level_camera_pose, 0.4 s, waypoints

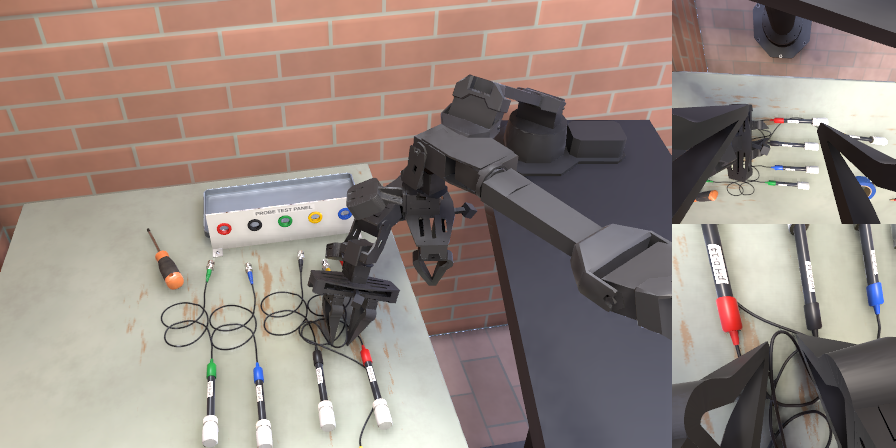R -19 845 728, -28 86 -42, -90 -39 -20, 26. L 115 655 700, 3 100 1, -5 1 -100, 66. Camera 868, -2 64 77, 100 3 0
R495711432472586458410461480026 L529664425503600501495501400066

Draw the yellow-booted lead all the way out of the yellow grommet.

R494701439472587459410461480040
